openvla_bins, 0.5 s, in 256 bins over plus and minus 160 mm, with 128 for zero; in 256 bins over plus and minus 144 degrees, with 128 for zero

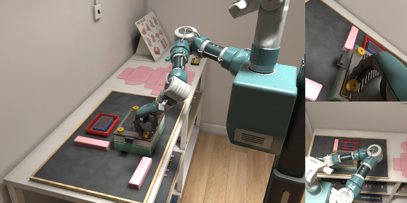R -24 117 1103, -2 88 47, -92 -20 34, 21, tips 14 29 125, 24 64 126, 6 65 125, -10 43 55, -22 42 51. Base. Camera 743, 2 -88 -48

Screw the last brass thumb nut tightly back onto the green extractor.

128 127 127 129 89 106 105 128 120 128 128 135 128 128 135 128 128 127 132 128 127 131 128 128 128
